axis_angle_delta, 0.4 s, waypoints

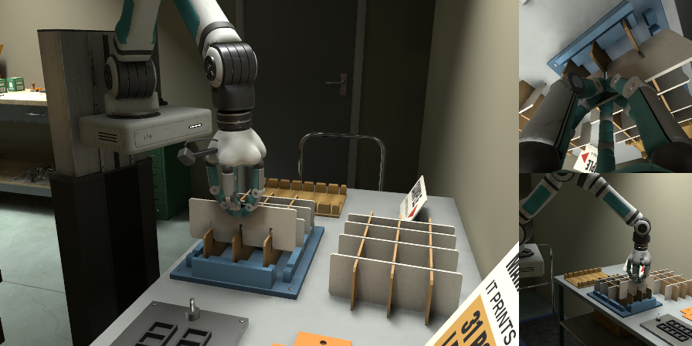R 577 -211 130, 1 5 -100, -31 95 5, 12, tips 0 -10 145, 10 -2 147, 8 14 146, -8 13 146, -11 -3 147. Base. Camera 1022 -809 416, -53 80 -28, 83 56 0

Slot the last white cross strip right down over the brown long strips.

position: -0.1 0.0 -1.2; rotation: -0.29 0.95 0.07 0.1; gripper: 0.0; thumb: 0.0 0.1 -0.1; index: -0.3 0.4 -0.3; middle: -0.1 -0.4 -0.1; ring: 0.2 -0.5 -0.2; little: 0.3 0.4 -0.2
base: 0.0 0.0 0.0
